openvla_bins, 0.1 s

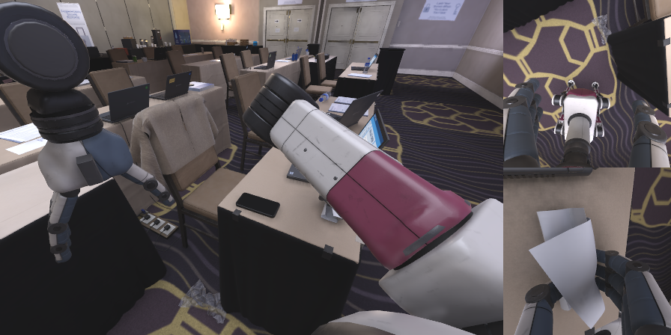R 295 131 701, 32 86 39, 84 -7 -54, 8, tips 0 -12 142, 23 14 146, 0 14 146, -23 14 146. L -212 79 328, 0 83 55, 80 -33 50, 126, tips 0 76 145, 23 -74 147, 0 -74 147, -23 -74 147. Camera 517, 0 -83 -55

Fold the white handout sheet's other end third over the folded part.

126 128 128 123 135 118 8 128 128 128 128 127 128 128 127 128 128 127 128 128 128 128 128 128 128 255 128 128 128 128 128 128 128 128 128 128 128 128
